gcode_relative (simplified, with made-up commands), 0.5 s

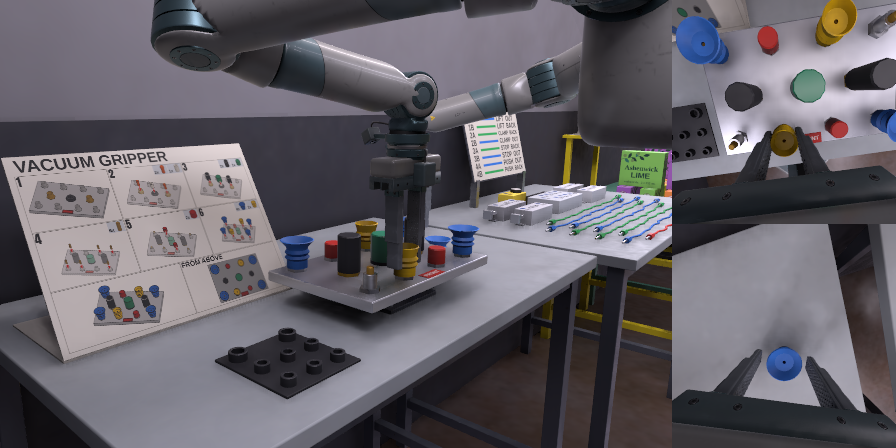R 700 -380 35, -1 0 -100, -43 -90 1, 80. L 389 79 95, 0 0 -100, 0 -100 0, 41. Base. Camera -118 797 340, 66 -72 -21, -74 -68 0

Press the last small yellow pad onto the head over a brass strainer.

T1 G91 G1 X-0.2 Y-0.8 Z-0.3 A0.4 B-0.3 C0.0 S46.4
T2 G91 G1 X-1.2 Y-0.5 Z-0.4 A0.4 B-0.3 C0.4 S59.5
